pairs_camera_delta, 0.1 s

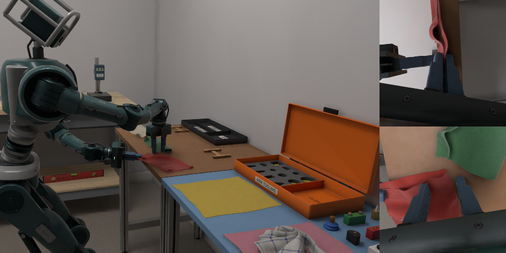R -144 109 1742, -3 97 23, 77 -13 63, 39. L -227 136 1691, 98 10 17, -17 86 49, 3. Base. Camera 526, 3 -97 -23

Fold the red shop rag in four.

R: position x=+0 y=+2 z=+0 | L: position x=+0 y=+3 z=+1 rotation rx=-0.1 ry=-0.3 rz=+0.6 grip=-2 | base forward=+0 left=+0 turn_left=+0.0
